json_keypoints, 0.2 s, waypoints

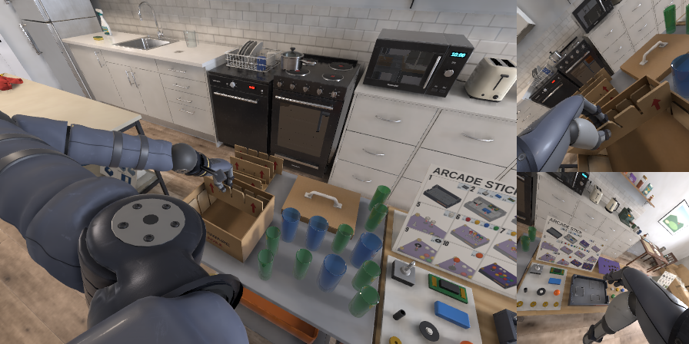R 451 -217 1270, 0 0 -100, 100 0 0, 96, tips 15 -12 123, 21 106 124, 4 106 125, -13 107 122, -28 104 102. L 302 540 956, 5 0 -100, -93 -37 -5, 0, tips 15 -39 124, 24 -54 125, 6 -54 126, -10 -42 57, -22 -41 52. Base. Head 54 42. Camera 99 68 1475, 43 60 -67, 81 -58 0
{"right": {"points": [450.6, -216.9, 1390.3, 392.6, -216.9, 1270.3, 508.6, -216.8, 1270.3], "thumb": [14.9, -12.0, 123.1], "index": [21.1, 105.7, 124.2], "middle": [3.9, 106.3, 125.3], "ring": [-12.5, 106.7, 121.6], "little": [-28.1, 104.4, 102.2]}, "left": {"points": [296.8, 539.2, 1075.5, 293.1, 536.1, 955.2, 311.7, 543.4, 956.1], "thumb": [14.9, -39.2, 124.5], "index": [23.7, -54.2, 125.5], "middle": [5.9, -53.9, 125.6], "ring": [-9.7, -42.2, 56.9], "little": [-21.8, -41.2, 52.0]}, "base": [0.0, 0.0, 0.000], "head": [0.948, 0.733]}

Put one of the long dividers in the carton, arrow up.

{"right": {"points": [450.8, -217.0, 1390.2, 392.7, -217.0, 1270.2, 508.7, -216.9, 1270.2]}, "left": {"points": [297.7, 538.5, 1034.1, 293.5, 535.9, 913.8, 312.0, 543.5, 914.7], "thumb": [15.2, -48.1, 121.6], "index": [22.8, -49.8, 124.5], "middle": [5.6, -49.6, 123.7], "ring": [-9.8, -42.4, 56.7], "little": [-20.9, -39.8, 53.2]}, "base": [0.0, 0.0, 0.001], "head": [0.946, 0.733]}
